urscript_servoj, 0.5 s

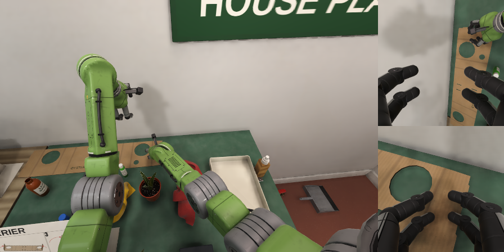R joints -28 36 19 17 -2 -33 113, 715 112 894, 64 24 -73, 35 -94 0, 20, tips 18 -18 147, 18 18 147, -18 18 147, -18 -18 147. L joints -2 21 55 62 49 -135 52, 679 179 1247, 53 0 -85, -85 0 -53, 65, tips 18 40 142, 18 -40 142, -18 -40 142, -18 41 141. Torso joints 831. Base. Head -6 45. Camera 116 -8 1680, 70 -8 -71, -11 -99 0
servoj([-0.4853, 0.6247, 0.3258, 0.2923, -0.0290, -0.5820, 1.9684]) # right
rq_move(214) # right
set_thumb([0.018, -0.018, 0.147]) # right
set_index([0.018, 0.018, 0.147]) # right
set_middle([-0.018, 0.018, 0.147]) # right
set_ring([-0.018, -0.018, 0.147]) # right
servoj([-0.0415, 0.3712, 0.9619, 1.0860, 0.8562, -2.3575, 0.9051]) # left
rq_move(124) # left
set_thumb([0.018, 0.040, 0.142]) # left
set_index([0.018, -0.040, 0.142]) # left
set_middle([-0.018, -0.040, 0.142]) # left
set_ring([-0.018, 0.041, 0.141]) # left
set_torso([0.831])
set_base([0.000, 0.000, 0.0000])
set_head([-0.1108, 0.7918])

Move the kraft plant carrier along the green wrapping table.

servoj([-0.4841, 0.6731, 0.2545, 0.2790, -0.0502, -0.5400, 1.9686]) # right
rq_move(213) # right
set_thumb([0.018, -0.019, 0.147]) # right
servoj([-0.0414, 0.3711, 0.9604, 1.0872, 0.8550, -2.3553, 0.9036]) # left
rq_move(123) # left
set_index([0.018, -0.041, 0.142]) # left
set_middle([-0.018, -0.041, 0.142]) # left
set_ring([-0.018, 0.041, 0.142]) # left
set_base([0.000, 0.000, 0.0002])
